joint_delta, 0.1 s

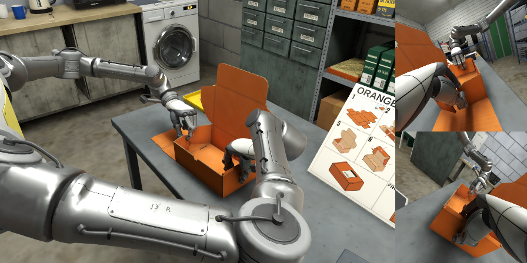R joints 60 54 -60 97 115 -58 -56, 613 -129 54, -2 18 -98, -12 98 18, 22, tips 14 22 136, 25 61 134, 6 61 133, -12 50 69. L joints 49 57 -55 101 127 -41 -47, 587 103 51, -14 -50 -86, -30 85 -44, 0, tips 19 -46 122, 19 -62 125, 7 -48 68, -11 -47 60. Torso joints 670. Base. Camera 155 -675 667, 44 71 -55, 84 -54 -3

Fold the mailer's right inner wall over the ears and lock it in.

R488497510491515503486484t506529493i500498499m500498499r500499497 L494498504498503497490500t496484495i506527479m500500500r500501500 B500500500
